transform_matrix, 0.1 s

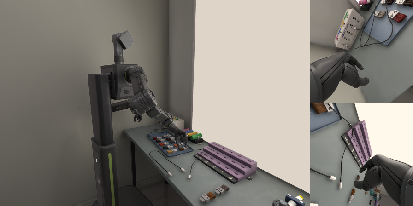R 194 -478 140, -33 -53 -79, 89 -44 -7, 15, tips 12 20 104, 13 59 105, 5 37 62, -8 34 55, -18 33 50. L 282 161 121, -11 33 -94, -95 24 20, 14, tips 13 -20 105, 13 -58 105, 6 -37 63, -9 -34 55, -18 -33 49. Base. Camera -474 -1055 574, 61 77 -19, 78 -63 -2
right matrix: 0.310 0.892 -0.328 0.194 0.725 -0.445 -0.525 -0.478 -0.614 -0.075 -0.785 0.140; gripper: 0.015; thumb: 0.012 0.020 0.104; index: 0.013 0.059 0.105; middle: 0.005 0.037 0.062; ring: -0.008 0.034 0.055; little: -0.018 0.033 0.050
left matrix: -0.286 -0.952 -0.112 0.282 -0.915 0.237 0.326 0.161 -0.283 0.196 -0.939 0.121; gripper: 0.014; thumb: 0.013 -0.020 0.105; index: 0.013 -0.058 0.105; middle: 0.006 -0.037 0.063; ring: -0.009 -0.034 0.055; little: -0.018 -0.033 0.049
base: 0.000 0.000 0.000

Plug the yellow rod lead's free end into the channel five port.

right matrix: 0.562 0.699 -0.442 0.165 0.575 -0.715 -0.398 -0.524 -0.594 -0.030 -0.804 0.112; thumb: 0.013 0.020 0.104; index: 0.013 0.058 0.105; little: -0.018 0.033 0.049
left matrix: -0.286 -0.952 -0.112 0.282 -0.916 0.237 0.325 0.161 -0.283 0.196 -0.939 0.121
